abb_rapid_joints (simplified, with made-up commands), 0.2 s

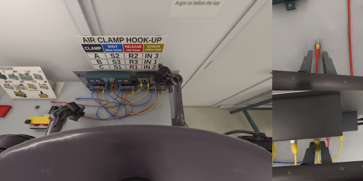R joints 9 -3 1 99 -55 -94 53, 514 -152 178, 27 0 -96, 0 -100 0, 12. L joints -28 25 18 103 -41 -70 111, 310 445 49, 8 30 -95, 96 -27 -1, 23. Torso joints 934. Base. Head 0 60. Camera 116 1 778, 50 0 -87, 0 -100 0
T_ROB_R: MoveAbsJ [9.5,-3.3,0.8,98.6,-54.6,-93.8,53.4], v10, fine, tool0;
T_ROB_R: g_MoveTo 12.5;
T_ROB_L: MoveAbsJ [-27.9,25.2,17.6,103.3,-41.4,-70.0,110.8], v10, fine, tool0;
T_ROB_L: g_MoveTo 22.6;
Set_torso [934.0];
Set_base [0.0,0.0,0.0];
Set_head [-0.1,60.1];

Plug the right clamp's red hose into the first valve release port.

T_ROB_R: MoveAbsJ [8.5,-2.7,0.3,99.9,-54.5,-93.0,54.0], v30, fine, tool0;
T_ROB_R: g_MoveTo 0.0;
T_ROB_L: MoveAbsJ [-28.0,25.2,17.6,103.3,-41.4,-69.9,110.8], v20, fine, tool0;
Set_base [0.5,0.0,0.0];
Set_head [-0.2,60.0];
